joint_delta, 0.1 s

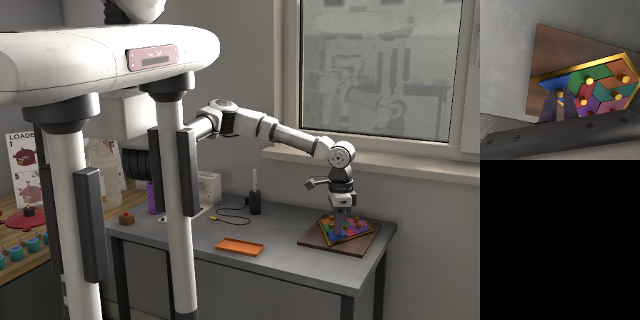R joints -6 95 104 97 86 76 156, 638 -346 44, 0 1 -100, 91 42 0, 12. Torso joints 610. Base. Camera -652 -672 651, 86 42 -29, 44 -90 -2

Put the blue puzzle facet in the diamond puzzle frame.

R501495505498505496500488 B500500500
